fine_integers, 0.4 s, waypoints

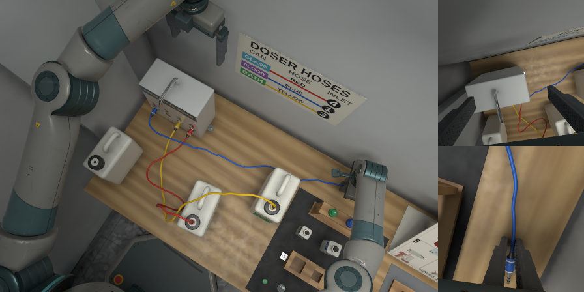R 797 -354 814, 2 -7 -100, 96 26 0, 13. L 753 240 1263, 0 0 -100, 0 -100 0, 128. Camera 422 -56 2000, 20 13 -97, 57 -82 0
79693,-35431,81391,18739,24542,-681,1342,75333,23994,126314,31415,19,-35,12800

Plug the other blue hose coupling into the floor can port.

79976,-36260,81413,18301,24190,-1379,2642,75320,23988,126320,31414,18,-16,12800
